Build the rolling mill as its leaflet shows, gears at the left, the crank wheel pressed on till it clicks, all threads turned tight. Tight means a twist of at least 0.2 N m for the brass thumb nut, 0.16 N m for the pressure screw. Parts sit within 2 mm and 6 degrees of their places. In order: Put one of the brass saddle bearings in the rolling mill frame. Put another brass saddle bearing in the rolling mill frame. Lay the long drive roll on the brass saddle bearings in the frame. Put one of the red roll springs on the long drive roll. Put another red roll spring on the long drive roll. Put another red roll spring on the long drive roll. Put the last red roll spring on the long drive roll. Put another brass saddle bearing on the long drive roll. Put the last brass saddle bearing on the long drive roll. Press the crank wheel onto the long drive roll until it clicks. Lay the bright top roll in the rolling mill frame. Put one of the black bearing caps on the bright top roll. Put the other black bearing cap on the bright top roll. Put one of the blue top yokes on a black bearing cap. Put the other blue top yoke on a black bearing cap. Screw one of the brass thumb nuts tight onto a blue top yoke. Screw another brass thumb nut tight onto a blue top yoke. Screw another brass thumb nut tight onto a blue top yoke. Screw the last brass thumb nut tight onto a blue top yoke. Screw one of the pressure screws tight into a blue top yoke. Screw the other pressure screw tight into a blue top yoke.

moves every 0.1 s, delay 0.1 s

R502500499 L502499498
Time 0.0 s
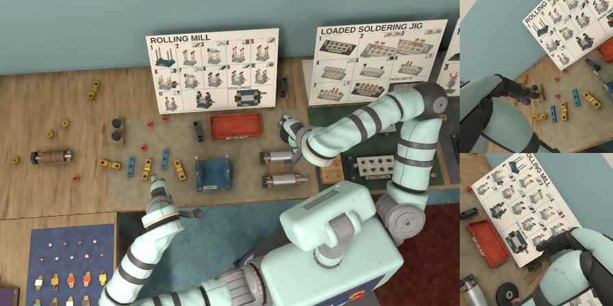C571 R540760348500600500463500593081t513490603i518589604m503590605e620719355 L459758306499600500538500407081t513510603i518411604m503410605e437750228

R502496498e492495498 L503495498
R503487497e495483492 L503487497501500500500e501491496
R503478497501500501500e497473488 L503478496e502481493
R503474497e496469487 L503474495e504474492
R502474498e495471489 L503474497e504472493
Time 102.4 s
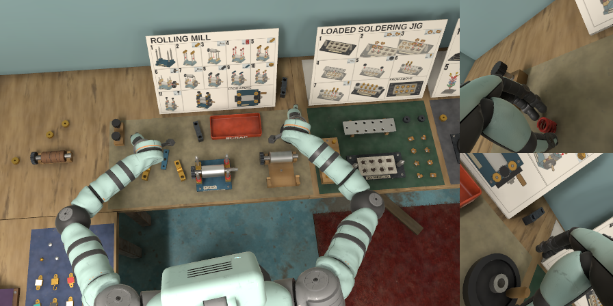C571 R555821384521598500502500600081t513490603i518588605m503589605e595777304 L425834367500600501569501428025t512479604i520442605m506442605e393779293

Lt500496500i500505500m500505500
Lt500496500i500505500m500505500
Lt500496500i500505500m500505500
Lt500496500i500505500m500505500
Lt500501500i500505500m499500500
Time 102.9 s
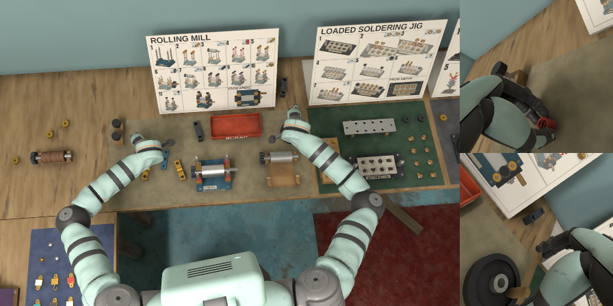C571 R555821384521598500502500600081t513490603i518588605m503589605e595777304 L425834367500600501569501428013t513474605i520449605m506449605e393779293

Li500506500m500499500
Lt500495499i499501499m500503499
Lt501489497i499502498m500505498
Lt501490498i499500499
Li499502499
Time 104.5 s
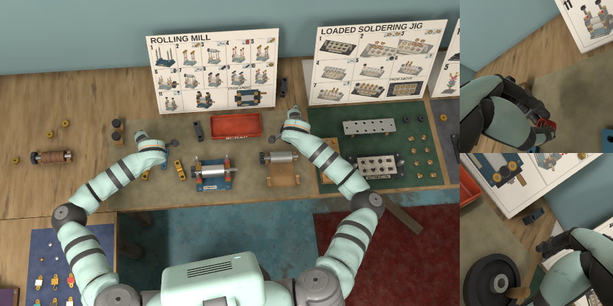C571 R555822384521598500502500600081t513490603i518588605m503589605e595777304 L433822365499600501561501421009t513473605i520452605m506450606e392774294

L540465484500516500500
L541466484500517500500
L541467484499517499500t500490497i500505498
L541468484499517499500
L542472483499517500500
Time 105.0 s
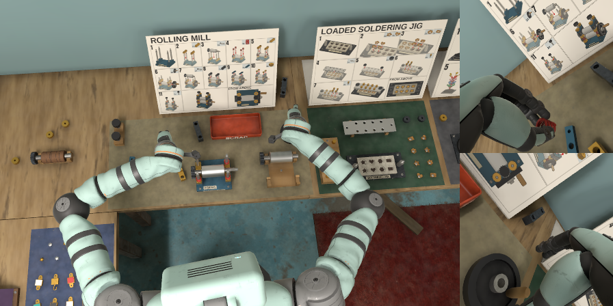C571 R555822384521598500502500600081t513490603i518588605m503589605e595777304 L454804357500600501535501406009t513472604i520452605m505450606e396767299

L540477483500516500500
L532489487500513500500
L522499491500509499500t499493498i499501500m500505498
L511501495500505499500
hold
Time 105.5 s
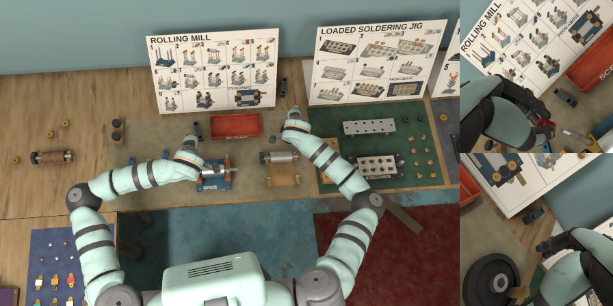C571 R555822384521598500502500600081t513490603i518588605m503589605e595777304 L474795350500600501509501400008t513472604i520453605m505450606e405763305

L499499498
hold
hold
L500506499499500500500
L500513499
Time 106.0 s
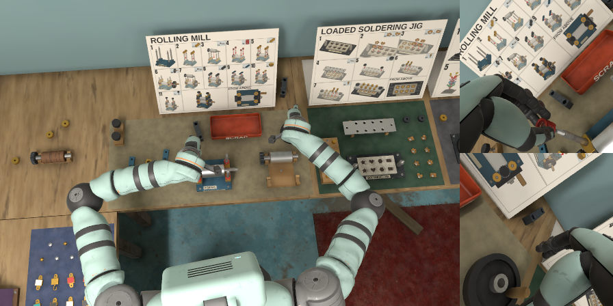C571 R555822384521598500502500600081t513490603i518588605m503589605e595777304 L474796349500600501507501400009t513472604i520453605m505450606e405764305

L499515498
L499515498
L499518499
L499522499
L500527498
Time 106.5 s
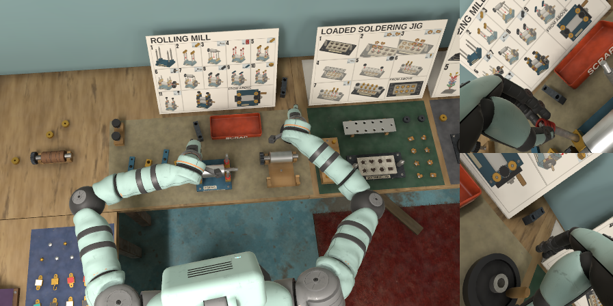C571 R555821384521598500502500600081t513490603i518588605m503589605e595777304 L474805349500600500507500400009t513472604i520453605m505450606e405770303

L500530498
L499525499t499492498i499503499m500507497
L499517499t499490497
L499508498t499492498
Lt499493498
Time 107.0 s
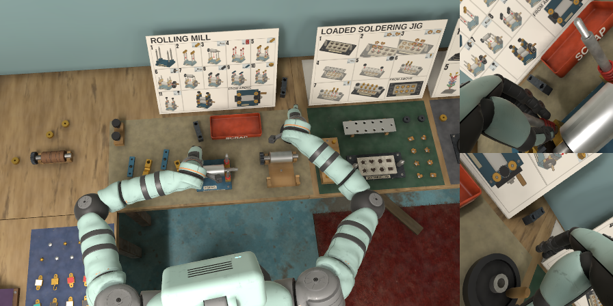C571 R555822384521598500502500600081t513490603i518588605m503589605e595777304 L474819349500600500507500400009t513472604i520453605m505450606e405778301

Li500502499m500506497
Lt499492498i500503499m500507497
Lt499491498
L500498499t499495498i499502499m500504498
L500497499t500499500i499500500m500501500
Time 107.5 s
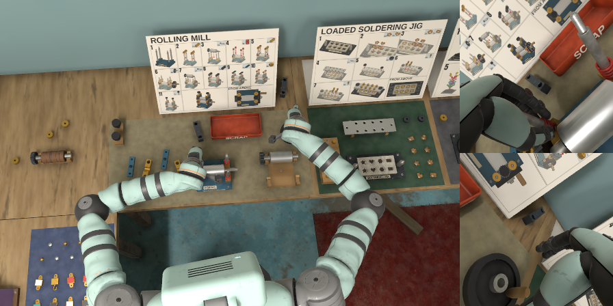C571 R555822384521598500502500600081t513490603i518588605m503589605e595777304 L474820349500600500507500400009t513472604i520453605m506450606e405779300

Lt500501500i500499500m500499500
Lt500502500i500498500m500499500
Lt500502500i500497500m500498500
Lt500503500i500497500m500497500
Lt500506500i500492500m500494499
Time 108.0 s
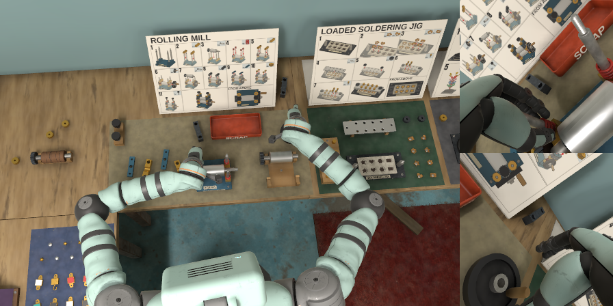C571 R555822384521598500502500600081t513490603i518588605m503589605e595777304 L474819349500600500507500400013t512474605i520451605m506448606e405779301

L499498499t500504500
hold
L498498499m500499500
hold
hold
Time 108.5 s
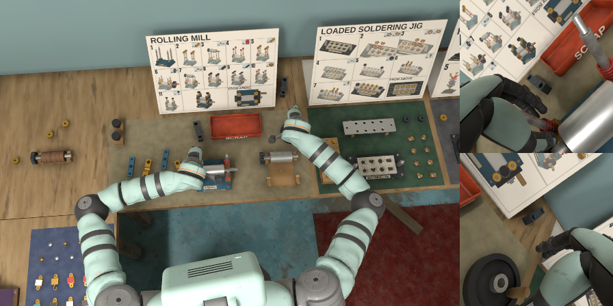C571 R555822384521598500502500600081t513490603i518588605m503589605e595777304 L474819349500600500507500400024t512479605i520443605m506442605e405778300

hold
L500484499
L500468499
L500459498
L499456498
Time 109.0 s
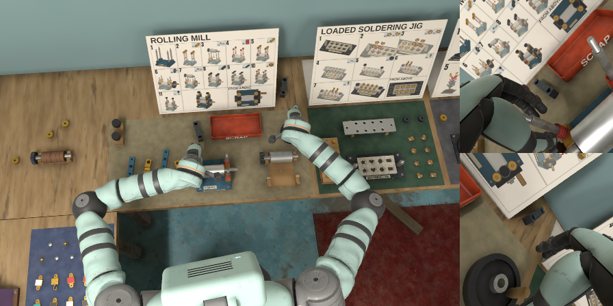C571 R555822384521598500502500600081t513490603i518588605m503589605e595777304 L474810349500600500507500400024t512479605i520443605m506442605e405775302

L499463499
L500473499
L500486499
L499495499
hold
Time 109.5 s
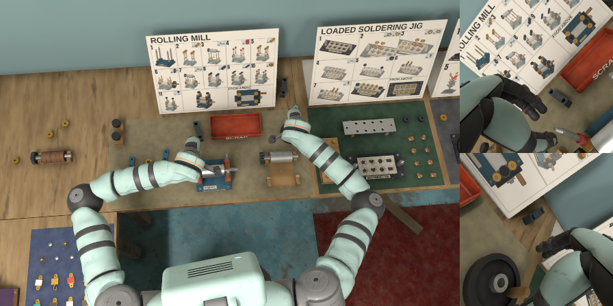C571 R555822384521598500502500600081t513490603i518588605m503589605e595777304 L474797349500600500507500400024t512479605i520443605m506442605e405765304

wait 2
Lt500502500i500496501m500499500
Lt500510501i500487502m500493501
Lt500522501i499478501m499481502
Lt501527499i498477499m498476501
Lt501523497i498480497m498476499
hold
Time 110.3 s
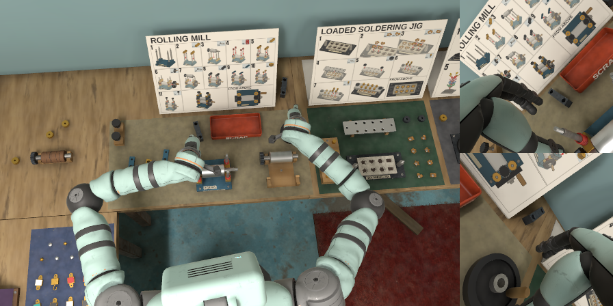C571 R555822384521598500502500600081t513490603i518588605m503589605e595777304 L474797349500600500507500400061t512497606i519422607m505426607e405765304

hold
hold
hold
L491499498501497495500m500499500
L481501496501494490500
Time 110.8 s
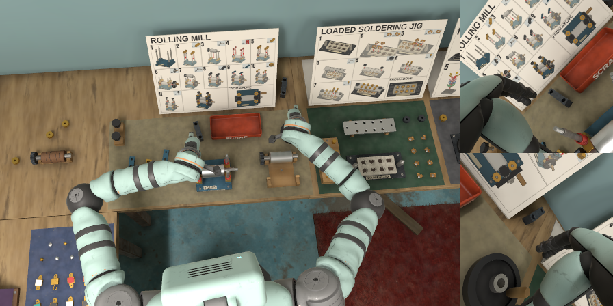C571 R555822384521598500502500600081t513490603i518588605m503589605e595777304 L474797349500600500507500400081t513511603i518411604m504411605e405765304

L475506495501492487500
L473513494502491486500
L473524494503491485500
L473534494504491485500
L473538494504491486500
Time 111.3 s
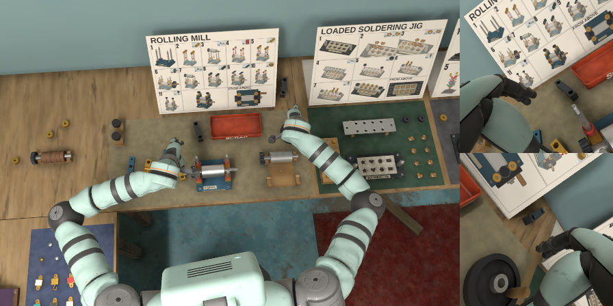C571 R555821384521598500502500600081t513490603i518588605m503589605e595777304 L462803347524597505522500402081t513511603i518411604m504410606e389774292

L474537494504491486500
L479530495503492489500
L485521496503495493500
L493511497502497496500
hold
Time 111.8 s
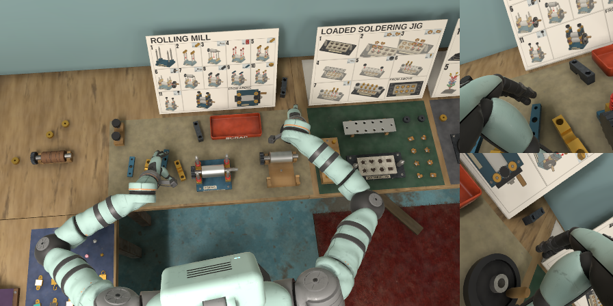C571 R555821384521598500502500600081t513490603i518588605m503589605e595777304 L451821345543589516536500407081t513511603i518411604m504410606e379787273

hold
hold
hold
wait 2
L501499500
hold
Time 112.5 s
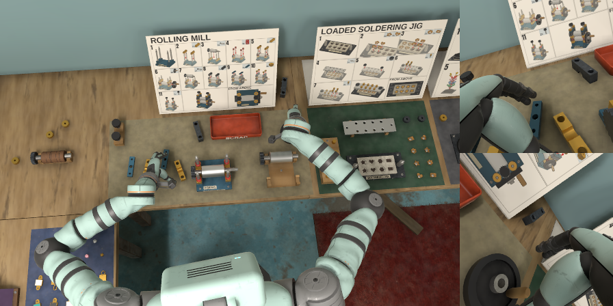C571 R555821384521598500502500600081t513490603i518588605m503589605e595777304 L450822345544588517537500407081t513511603i518411604m504410606e378788272

hold
hold
L510506501
L519515504
L517518504
L511519502
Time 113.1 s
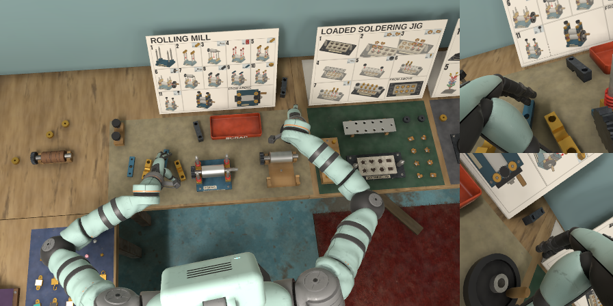C571 R555821384521598500502500600081t513490603i518588605m503589605e595777304 L454826346544588517537500407081t513511603i518411604m504410606e382791274

L505518500
L501515499
L500508498
hold
L500499499
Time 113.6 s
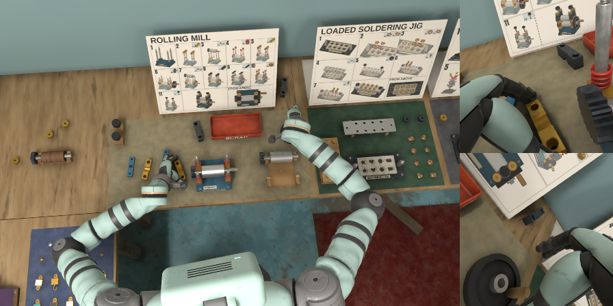C571 R555821384521598500502500600081t513490603i518588605m503589605e595777304 L457835347544588517537500407081t513511603i518411604m504410606e386797274

Lt500491502i500503501m500503500
Lt500489502i500505501m500505500
hold
Lt500494500i500506500m500504500
Lt500501500i500505500m500504500
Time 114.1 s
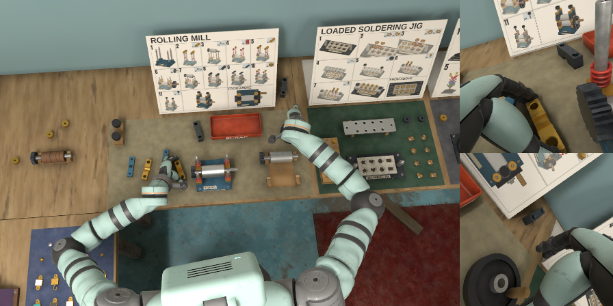C571 R555821384521598500502500600081t513490603i518588605m503589605e595777304 L458835347544588517537500407073t513501605i518416605m504415605e386797273

Li500505500m500504500
Li500499500m500504500
Lm500505500
Lm500505500
Lt500495501i500505501m500501500
Lt500483501i499512501m500504500
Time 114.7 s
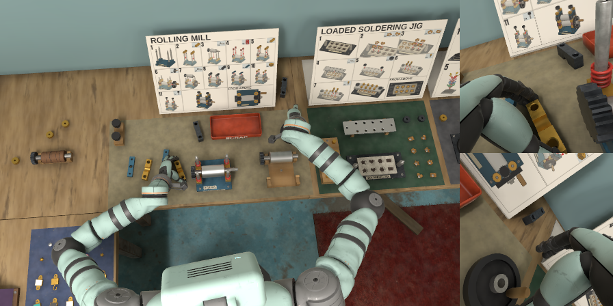C571 R555821384521598500502500600081t513490603i518588605m503589605e595777304 L457835347544588517537500407072t513504604i518417605m504421605e386797273

Lt501473500i499519501m500507500
Lt501471499i499518500m500510499
Li500519500m500511499
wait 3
L500485499
L502471499e496487510
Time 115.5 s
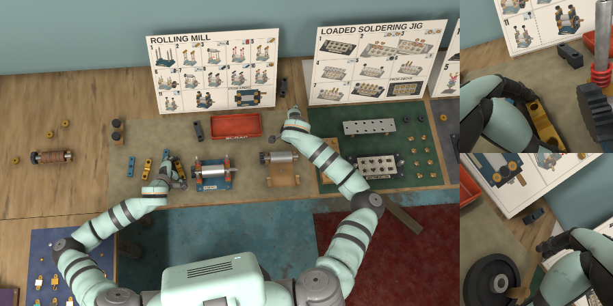C571 R555822384521598500502500600081t513490603i518588605m503589605e595777304 L457834347544588517537500407066t513500605i518421606m504421605e386797273

L505461499500502500500
L508454498500503500500
L511449498500503500500
L513448498500503500500
L514449498500504500500
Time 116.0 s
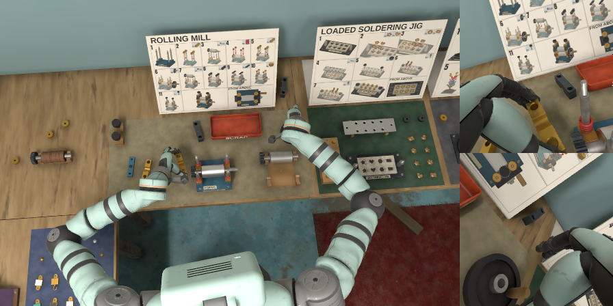C571 R555821384521598500502500600081t513490603i518588605m503589605e595777304 L462811347545588516533500406066t513500605i518421606m504421605e385788281

L517454498500505500500
L523470497499507500500
L530485496499509500500
L539493496500511500500
L544497495500513500500
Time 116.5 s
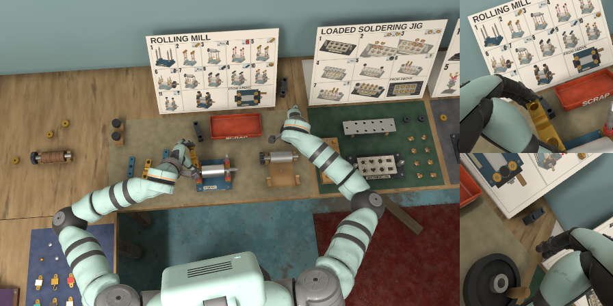C571 R555822384521598500502500600081t513490603i518588605m503589605e595777304 L475795346546589509521499402066t513500605i518421606m504421605e391779292

L537500495500511500500
L526502496500507500500
L513501497
L503499498501501499500
hold
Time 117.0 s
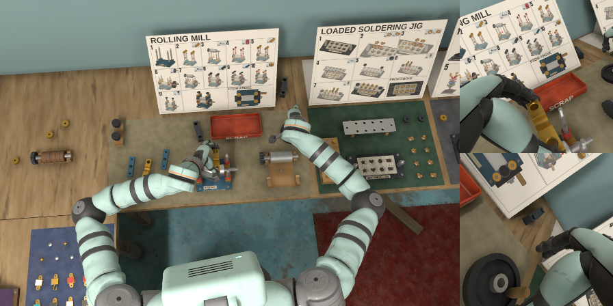C571 R555822384521598500502500600081t513490603i518588605m503589605e595777304 L490796344546589502507499400066t513500605i518421606m504421605e403780299

hold
hold
hold
L509500499
L519502500
L520503500
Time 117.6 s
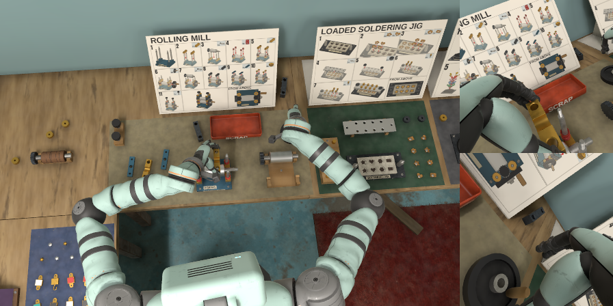C571 R555821384521598500502500600081t513490603i518588605m503589605e595777304 L491797344547588502507499400066t513500605i518421606m504421605e404781299

L515505500
L507510499
L501513498
L500509498500500499500
L500503499
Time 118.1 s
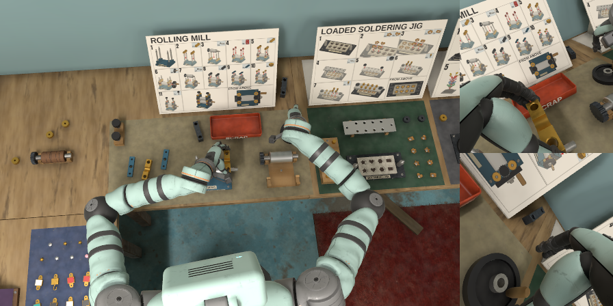C571 R555822384521598500502500600081t513490603i518588605m503589605e595777304 L498802345546589503507499400066t513500605i518421606m504421605e410784300

L499501500
hold
L498499499
L498499498
L499499498
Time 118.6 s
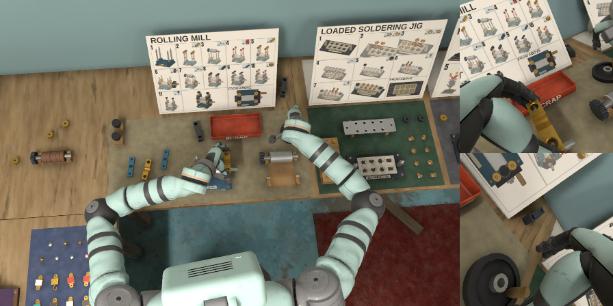C571 R555822384521598500502500600081t513490603i518588605m503589605e595777304 L498804345547588502507499400066t513500605i518422606m504421605e410785299

L500501498
L500505498
L499510499
L499516499e499506496
L499519498
